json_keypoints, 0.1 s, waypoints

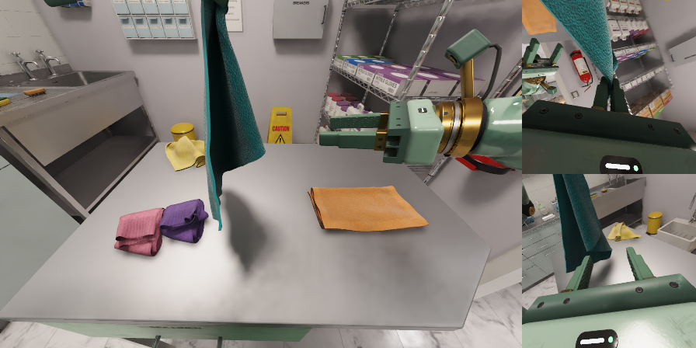R 495 -120 1090, 49 83 -25, 86 -51 0, 59. L 533 53 1259, 61 -66 -44, 76 33 56, 7. Base. Head 0 40. Camera 227 0 1220, 77 0 -64, 0 -100 0
{"right": {"points": [435.8, -219.7, 1120.7, 461.3, -99.7, 1090.3, 529.1, -140.0, 1090.4]}, "left": {"points": [460.2, 132.1, 1311.3, 543.4, 57.1, 1266.2, 523.2, 48.3, 1251.4]}, "base": [0.0, 0.0, 0.000], "head": [0.000, 0.697]}

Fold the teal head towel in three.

{"right": {"points": [436.2, -219.7, 1119.9, 461.6, -99.7, 1089.5, 529.5, -140.0, 1089.6]}, "left": {"points": [462.0, 131.9, 1311.3, 544.2, 56.5, 1265.2, 524.5, 47.3, 1252.2]}, "base": [-0.1, 0.4, 0.000], "head": [0.017, 0.699]}
